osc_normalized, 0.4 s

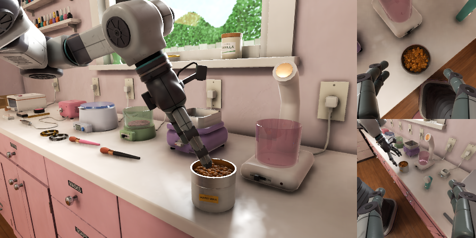R 568 -6 300, -9 82 -56, 99 13 4, 126, tips 0 -75 146, 12 74 147, -12 74 147. L 379 345 122, 43 3 -90, 7 -100 0, 114, tips 0 66 145, 12 -65 146, -12 -65 146. Camera 313 -70 272, 8 97 -23, 100 -9 -3

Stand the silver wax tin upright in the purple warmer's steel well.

[0.003, 0.001, -0.001, 0.000, 0.000, 0.000, -1.00, 0.000, 0.000, 0.000, 0.000, 0.000, 0.000, 0.000, 0.000, 0.000, 0.107, 0.010, -0.195, 0.000, 0.000, 0.000, -0.58, 0.000, -0.016, 0.001, 0.000, 0.042, 0.000, 0.000, 0.039, 0.001]
